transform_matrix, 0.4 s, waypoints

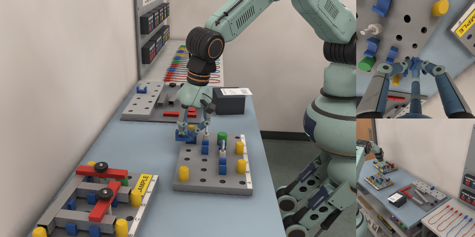R 499 381 951, 17 0 -98, 98 1 17, 5, tips 0 -17 146, 7 4 146, -6 4 146. Base. Camera 425 1221 1370, 11 -91 -41, -99 -12 0
matrix: -0.009 0.985 0.173 0.499 1.000 0.009 -0.004 0.381 -0.006 0.173 -0.985 0.951; gripper: 0.005; thumb: 0.000 -0.017 0.146; index: 0.007 0.004 0.146; middle: -0.006 0.004 0.146
base: 0.000 0.000 0.000

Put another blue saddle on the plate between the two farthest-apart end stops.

matrix: -0.008 0.985 0.171 0.487 1.000 0.007 0.004 0.404 0.002 0.171 -0.985 0.927; gripper: 0.000; thumb: 0.000 -0.013 0.145; index: 0.001 0.001 0.143; middle: 0.000 0.000 0.143
